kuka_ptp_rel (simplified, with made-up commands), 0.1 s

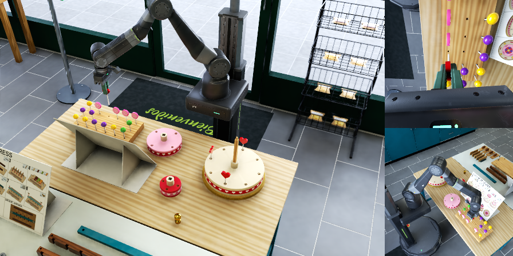R joints 49 45 74 0 60 33, 385 -467 206, 1 -1 -100, 99 16 0, 8. Torso joints 531. Base. Camera 1646 633 1346, -68 -33 -65, -43 90 -1

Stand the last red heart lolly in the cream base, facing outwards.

PTP_REL {A1 -1.44, A2 -2.74, A3 2.92, A4 -0.01, A5 -0.27, A6 -0.45}
GRIP(0.0)
